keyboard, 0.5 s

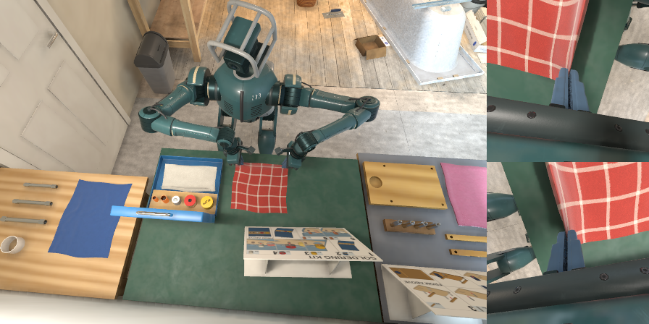R -23 985 496, 25 97 -1, -10 1 -100, 2. L 173 984 479, -26 97 2, 10 1 100, 2. Base. Camera 1899, -1 89 45, 100 1 0

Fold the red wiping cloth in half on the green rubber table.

R> a7 r30 s77 k1 x2 L> a9 r30 s76 x2
